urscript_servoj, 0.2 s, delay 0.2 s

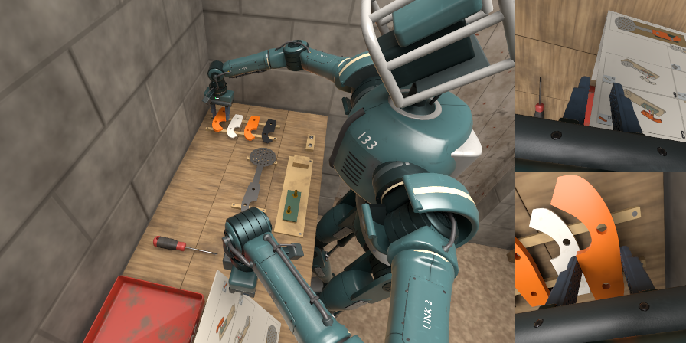R joints 71 57 -87 56 -92 74 -79, 515 -504 62, 1 -1 -100, 98 -20 1, 47. L joints 118 68 -114 128 99 -85 49, 350 270 240, 1 0 -100, 15 99 0, 26. Torso joints 438. Base. Camera 326 524 878, 2 -66 -75, -100 -4 1
servoj([1.2409, 0.9926, -1.5130, 0.9788, -1.6073, 1.2828, -1.3834]) # right
rq_move(147) # right
servoj([2.0667, 1.1935, -1.9972, 2.2375, 1.7219, -1.4881, 0.8499]) # left
rq_move(195) # left
set_torso([0.438])
set_base([0.000, 0.000, 0.0000])

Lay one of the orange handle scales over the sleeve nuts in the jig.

servoj([1.2533, 1.1185, -1.5724, 1.4647, -1.6834, 1.2683, -1.0068]) # right
rq_move(171) # right
servoj([2.0655, 1.1934, -1.9980, 2.2382, 1.7201, -1.4867, 0.8507]) # left
